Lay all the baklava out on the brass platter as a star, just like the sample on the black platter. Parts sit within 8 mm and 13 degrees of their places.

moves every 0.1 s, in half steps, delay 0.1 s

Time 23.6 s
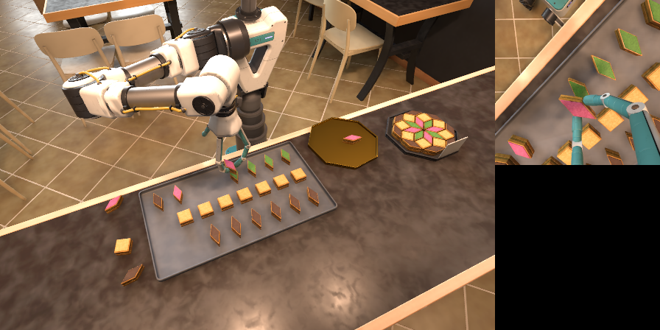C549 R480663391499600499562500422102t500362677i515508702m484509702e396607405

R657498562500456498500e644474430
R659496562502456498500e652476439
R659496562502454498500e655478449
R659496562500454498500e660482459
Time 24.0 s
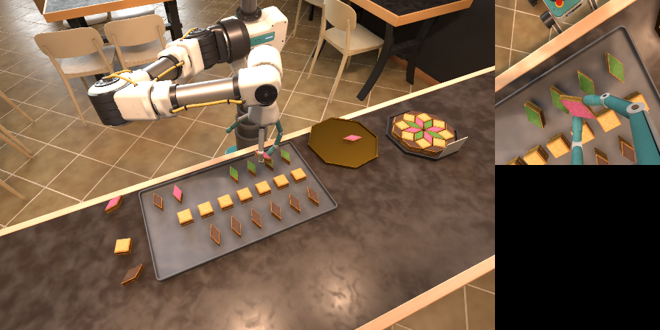C549 R505663400499600499579500439102t500362677i515508702m484509702e419603393

R657498562500454498500e661486472
R657498562500456498500e662486484
R657498562500456498500
R657498564500456498500
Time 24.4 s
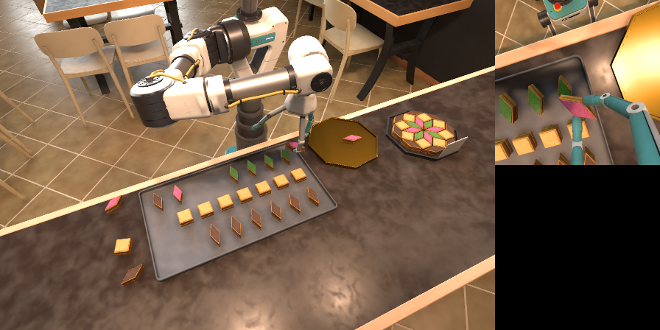C549 R530662409499600500592501461102t500362677i515508702m484509702e446599387

R657500562500456498500
R657498562500456498500
R652502559500456498500e651498537
R644510558498460498500
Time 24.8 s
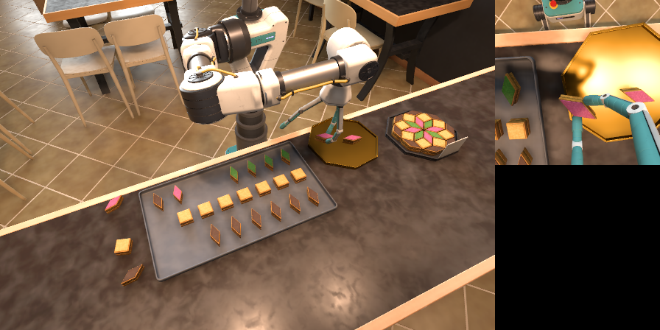C549 R555663418499600500599501484102t500362677i515508702m484509702e473599388

R624522551498464498500
R599530541498472498500
R568530528500480498500
R539520515
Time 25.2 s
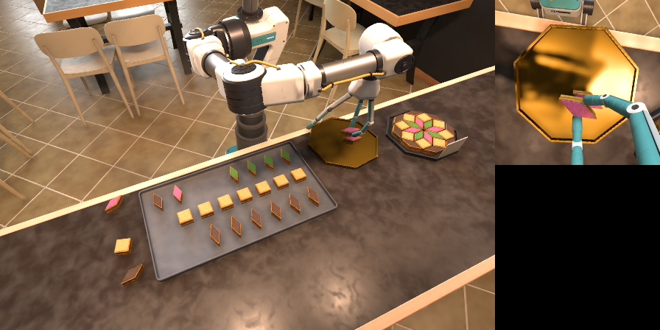C549 R576665426499600500600501504102t500362677i515508702m484509702e494599395

hold
hold
hold
hold
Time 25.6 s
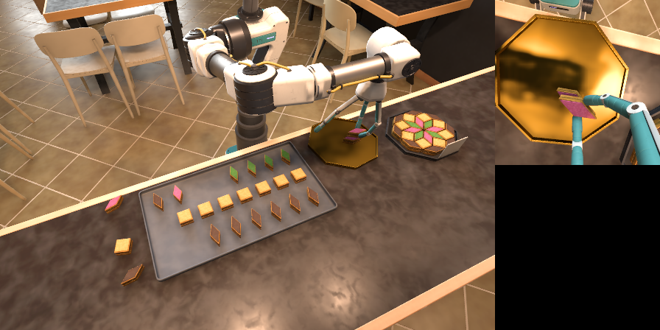C549 R581668427500600500600500509102t500362677i515508702m484509702e498601396

R498498500500514498500
R496498498500528500500
R493498493500550500500
R489498489500566500500
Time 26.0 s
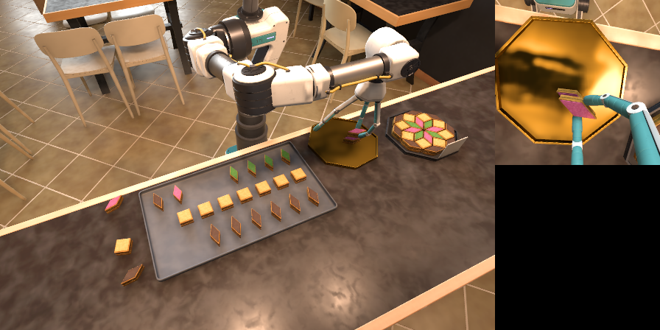C549 R581668427500600500600500501102t500362677i515508702m484509702e497601396

R485498485500584500500
R483498483500596500500
R484498481500604500500
R484498481500606500500e475486492
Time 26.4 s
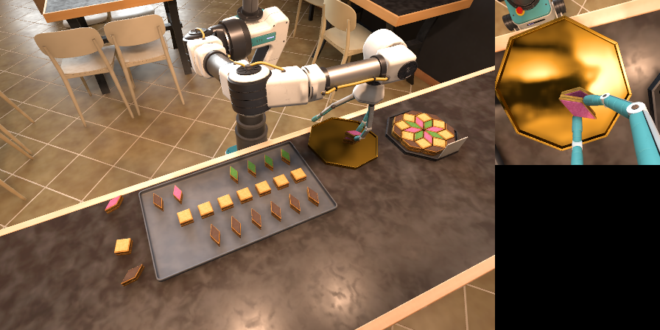C549 R578668424500600500590500457102t500362677i515508702m484509702e495600395

R482498480500606500500
R482498480500604500500
R483498483500600500500
R485500485500592500500
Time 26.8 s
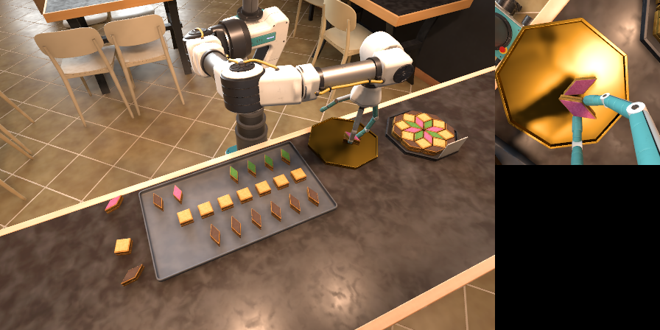C549 R576668421501600500553500415102t500362677i515508702m484509702e491598394

R489498487500576500500
R491498491500558500500
R494498496500536500500
hold
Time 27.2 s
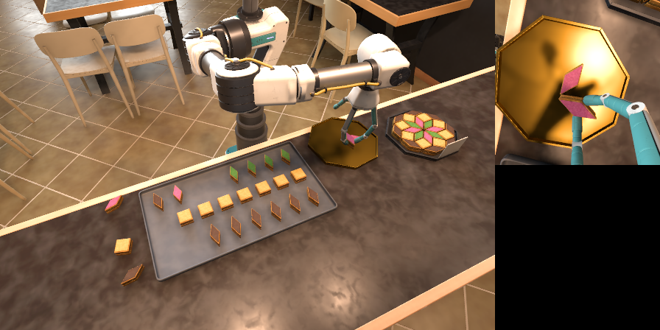C549 R574668418501600500514500401102t500362677i515508702m484509702e488596393

hold
hold
hold
R502502498498500502500
R501508494498498502500
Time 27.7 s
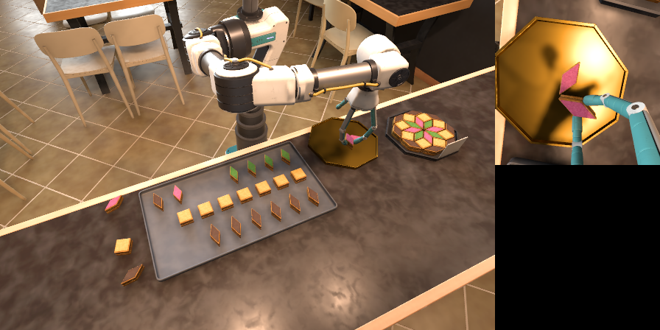C549 R573668418501600500509500400102t500362677i515508702m484509702e487596393

R501518494
R500526498
R500528500
R502526502
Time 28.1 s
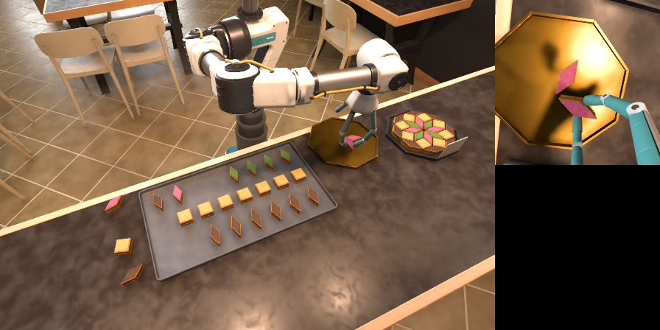C549 R573671417500600499510499401102t500362677i515508702m484509702e488597393

R502520504
R500516504
hold
R500504502
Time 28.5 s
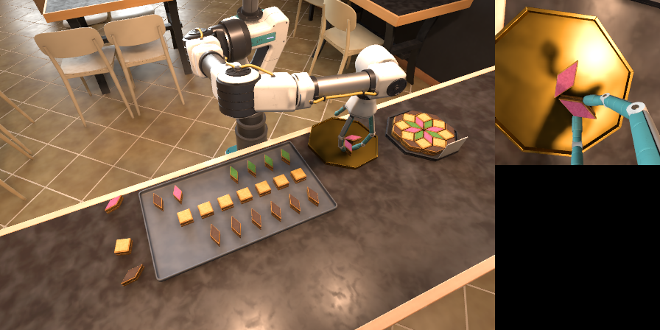C549 R573675417500600499510499401102t500362677i515508702m484509702e488599392

hold
hold
hold
Ri503501500m498501500
Ri502501500
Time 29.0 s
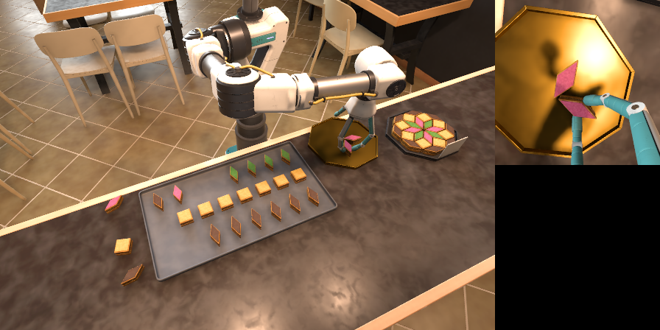C549 R573675417500600499510499401102t500362677i515508702m484509702e488600392

hold
Ri502501499m498501499
Rm498501499
Ri502502499m498501499
Rm498501499
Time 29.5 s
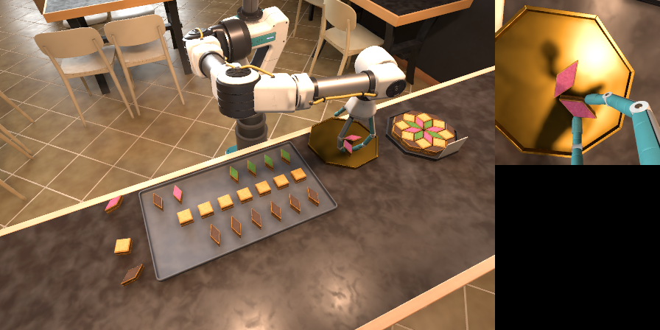C549 R573675417500600499510499401107t500362677i518510701m481510701e488600392

Ri502502499m498502499
hold
hold
Ri501501500
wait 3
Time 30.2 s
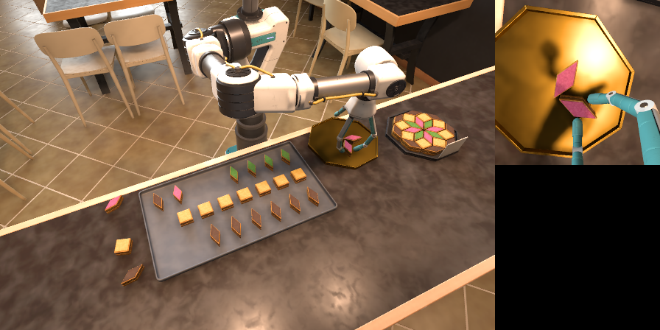C549 R573675417500600499510499401112t500362677i521512700m479512700e488600392

R502474502
R502450504500498502500
R503434506500488500500e499468508
R505436510500472500500e505468510
R507450513500452500500
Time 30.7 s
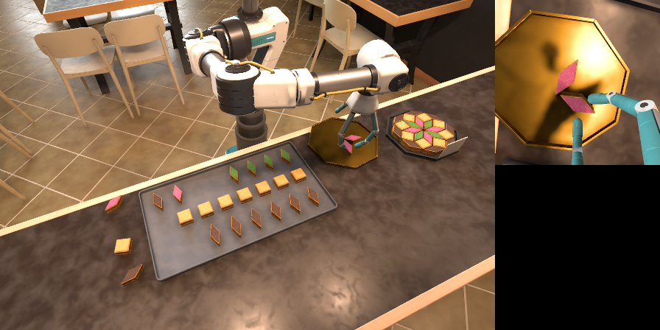C549 R573670417500600499512499401112t500362677i521512700m479512700e488597393

R509464517500434500500
R510478521500418502500
R512488523500408500500
R512494523500402502500
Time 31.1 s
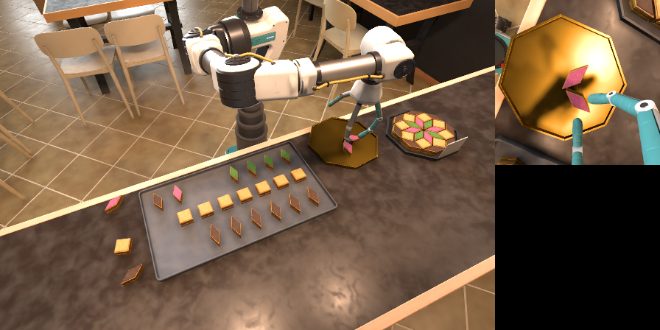C549 R574663419500600499541499409112t500362677i521512700m479512700e489594394

R514498525502398500500
R514498525502396500500
R514500525500398500500
R512508523500402500500
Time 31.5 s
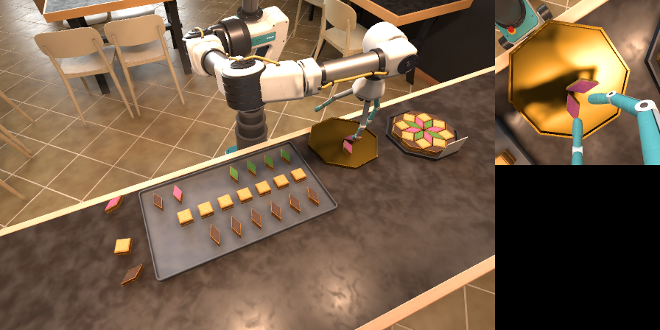C549 R576663422500600500583500444112t500362677i521512700m479512700e492597395

R510518521500412500500
R509532517500426500500e514522501
R507538515500444500500
R505530510500464500500
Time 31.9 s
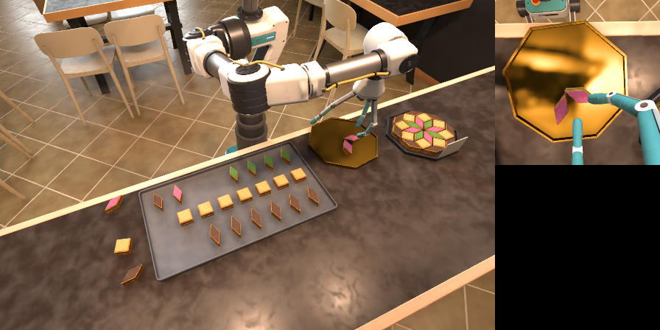C549 R578665425500600500600500490112t500362677i521512700m479512700e495600395

hold
R502504504
hold
hold
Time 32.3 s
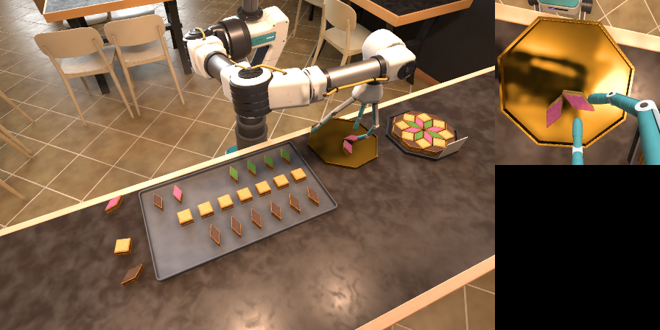C549 R579669426500600500600500506112t500362677i521512700m479512700e496602395

R502514502498502500500
R502530502
R502538502
R502532504500502500500
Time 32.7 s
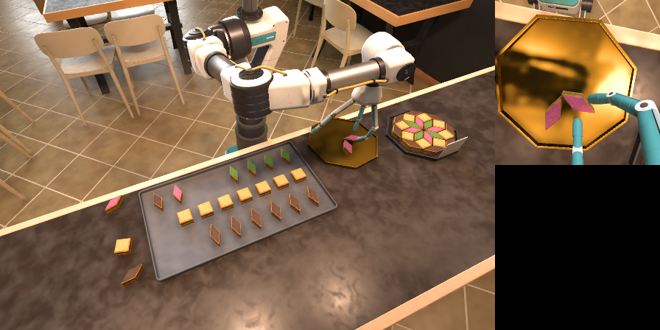C549 R579672426500600500600500505112t500362677i521512700m479512700e496602395

R500520504
hold
hold
hold
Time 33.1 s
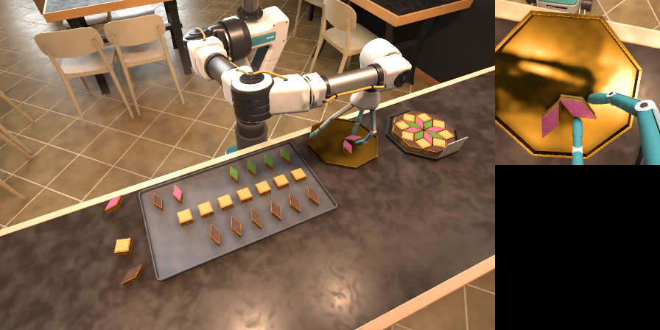C549 R579675426500600500600500505112t500362677i521512700m479512700e496605395

hold
hold
Ri498499501m502499501
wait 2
Ri498499501m502499501
Ri498498501m502499501
Ri497498500m502498500
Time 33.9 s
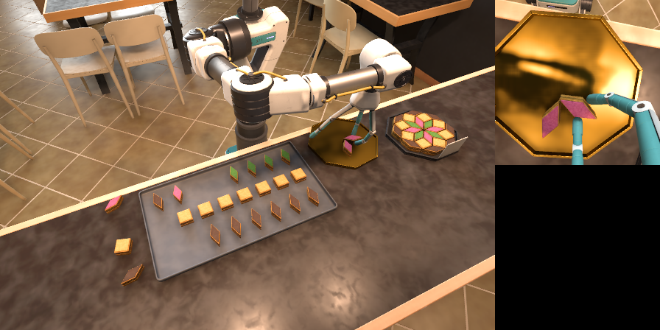C549 R579675426500600500600500504108t500362677i519511701m481511701e496605394

Ri496498500m503498500
Ri496498500m504498500
Ri496498499
Ri495497499m505498499
hold
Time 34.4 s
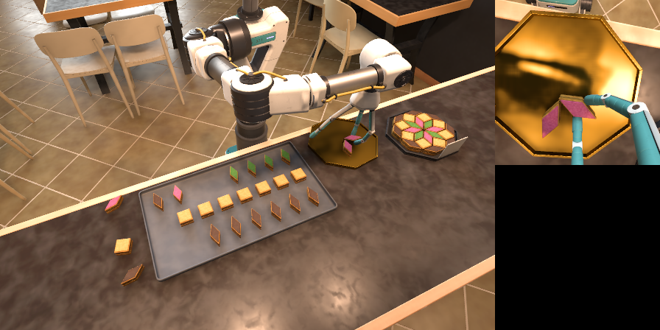C549 R579675426500600500600500504103t500362677i515509702m484509702e496605394

Ri496499499
Ri496500499
hold
R502486502
R502462502
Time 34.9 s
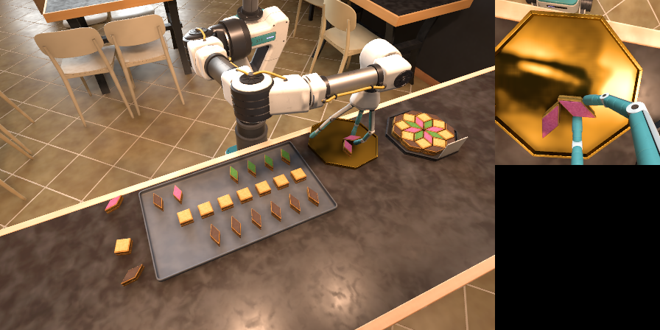C549 R579675426500600500600500504102t500362677i515507702m484509702e496605394

R504442504
R507434509
R511454511
R515488511
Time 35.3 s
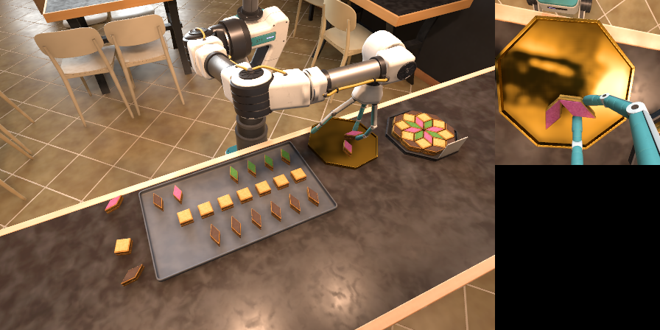C549 R579668427500600500600500504102t500362677i514507702m484508702e496602395

R513512509
hold
hold
hold
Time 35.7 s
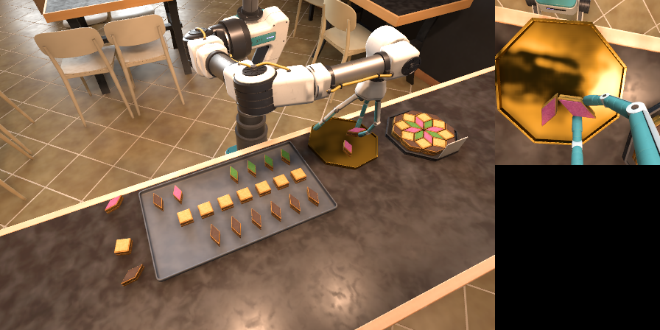C549 R581668428500600500600500504102t500362677i514507702m484508702e498601396

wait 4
R500500504
hold
hold
hold
R502514502500496500500
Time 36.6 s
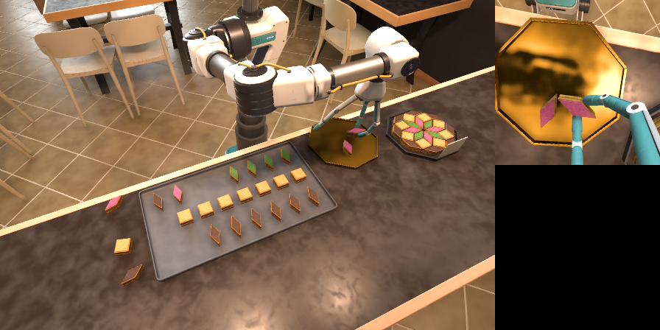C549 R581668428500600500600500504102t500362677i514507702m484508702e498602396

R502526502500494500500
R502534502
R502530502
R502522502
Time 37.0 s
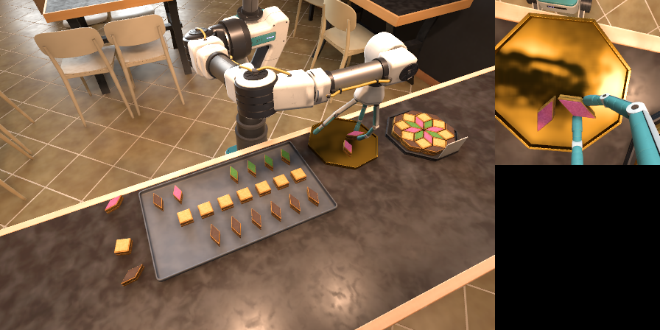C549 R581672428500600500600500507102t500362677i514507702m484508702e498603396

R500516502
hold
R500504502
hold
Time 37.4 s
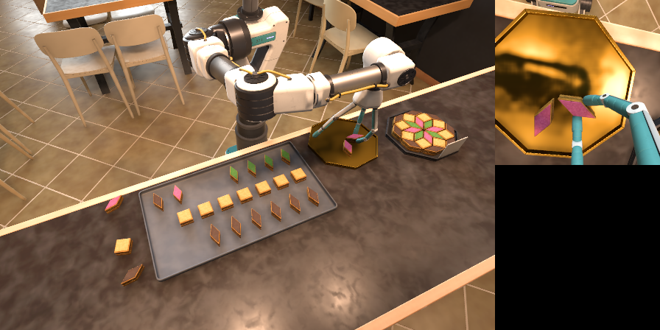C549 R581675428500600500600500507102t500362677i514507702m484508702e498605396

hold
Ri502501500m497501500
Rm498501500
hold
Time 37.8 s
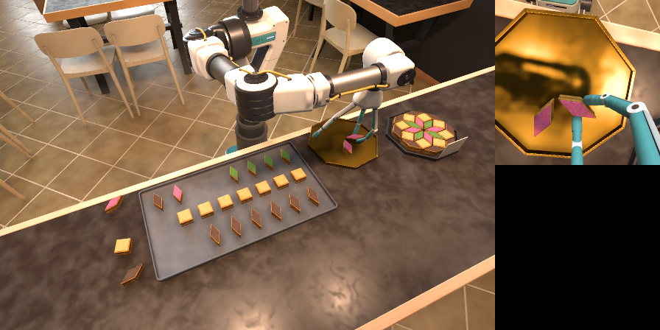C549 R581675428500600500600500507103t500362677i515508702m483509702e498605396

Ri502501500m498502500
Ri502502499m498502499
hold
Ri502502499m498501499
Rm498501499
Ri502501499
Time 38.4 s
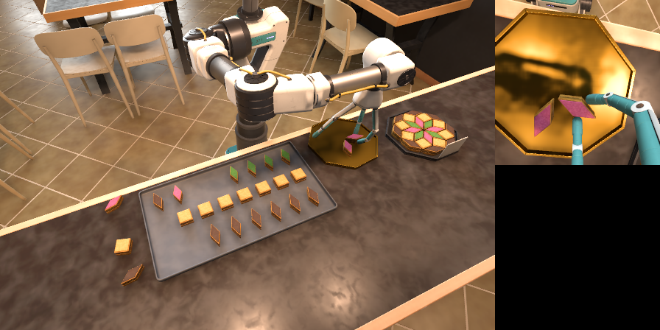C549 R581675428500600500600500507109t500362677i519511700m480511700e498605396

Ri502501499
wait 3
R502474504
R498452502
R480436496500512500500
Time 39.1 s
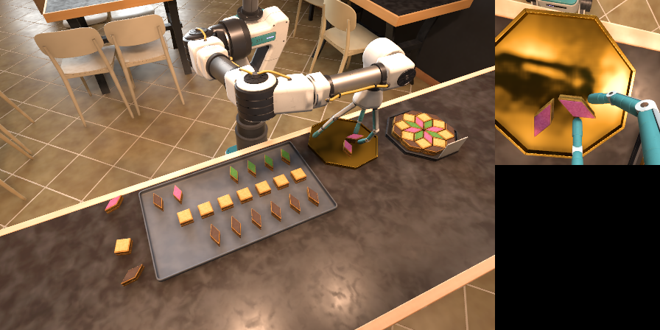C549 R581675428500600500600500507111t500362677i521512699m479512700e498605396

R455436490500526500500
R420448477500548500500e426466474
R390462467500566500500
R363476458500582500500
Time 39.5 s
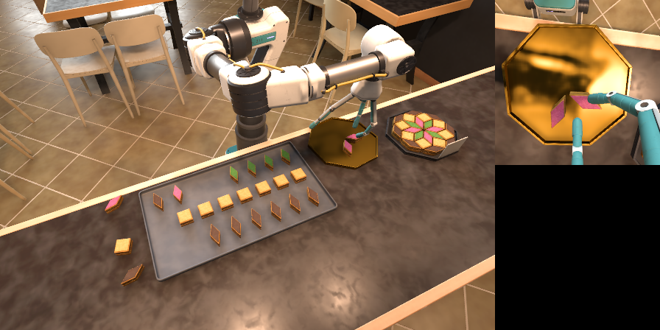C549 R576665426500600500600500496111t500362677i521512699m479512700e493600394

R343488455500592502500
R332494452500598502500
R330498451500600502500e323496479
R339508454500596502500e326504489
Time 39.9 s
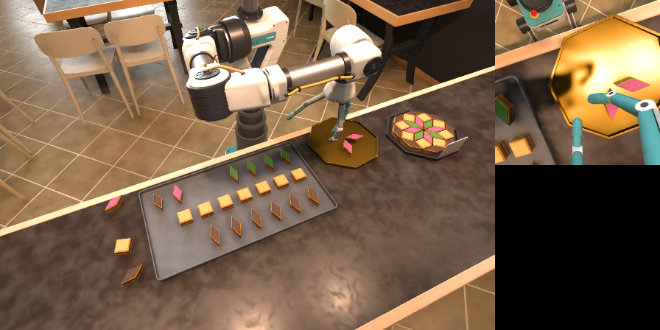C549 R553663419501600500587499451111t500362677i521512699m479512700e470598388

R353518457500590502500e337510500
R380530466500574502500e365522505
R408536474500558502500e395524507
R443532485500536502500e435518507
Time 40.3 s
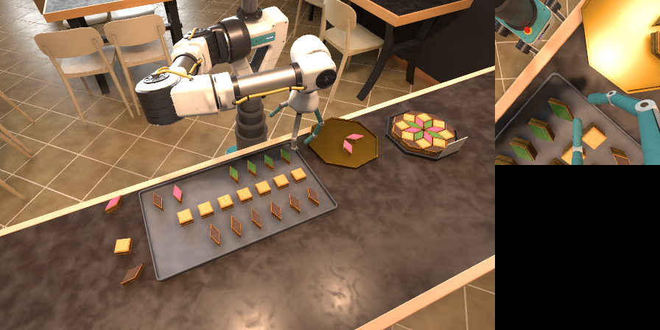C549 R528665412501600499553499415111t500362677i521512699m479512700e443598387

hold
hold
hold
hold
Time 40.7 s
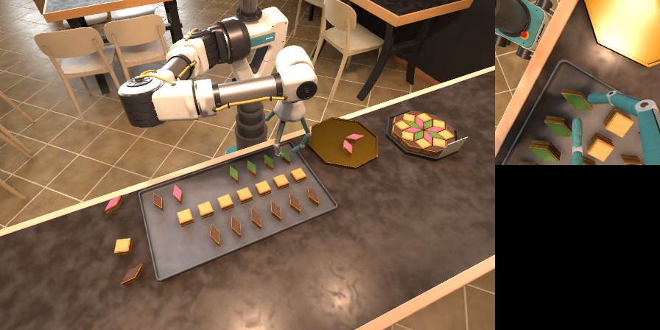C549 R521669410500600499539499408111t500362677i521512699m479512700e436600388

hold
R500514504502500500500
R500528504
R500536504
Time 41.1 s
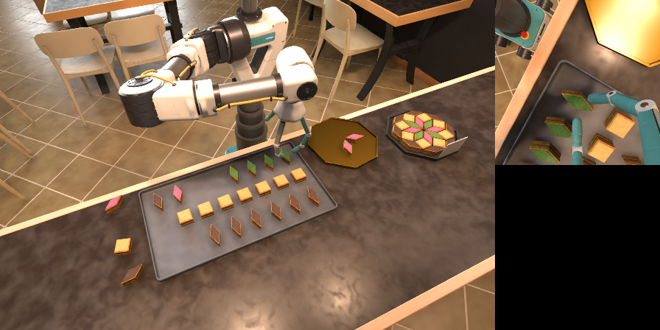C549 R521670410500600500539500408111t500362677i521512699m479512700e436600388

R500532504
R500520504
hold
hold
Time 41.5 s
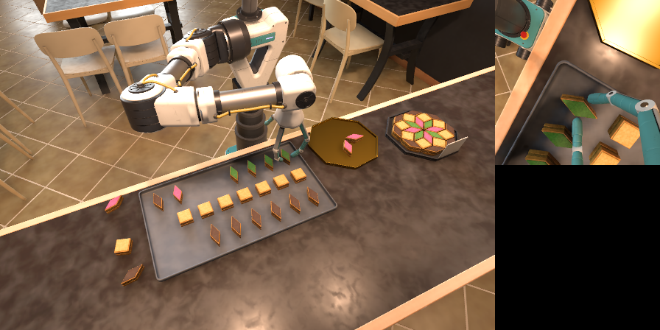C549 R521675410500600500539500408111t500362677i521512699m479512700e436603387

hold
hold
Ri498499501m502499501
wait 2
Ri498499501m502499501
Rm502499501
Ri498499501m503499500
